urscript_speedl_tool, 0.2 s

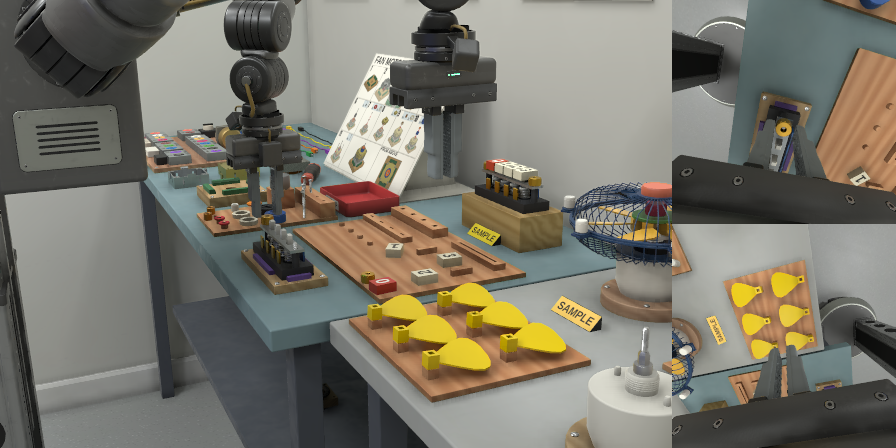R 115 201 901, 0 100 0, -93 0 -37, 8. L -123 338 1253, 0 100 0, 92 0 39, 24. Base. Camera 1274, -1 28 96, 100 3 0

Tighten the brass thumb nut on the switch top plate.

speedl(in_tool([0.000, 0.000, 0.000, 0.00, 0.00, 0.00]), a=5) # right
rq_move(234) # right
speedl(in_tool([0.001, -0.003, 0.038, 0.00, -0.02, -0.82]), a=5) # left
rq_move(200) # left
set_base([0.000, 0.000, 0.00])
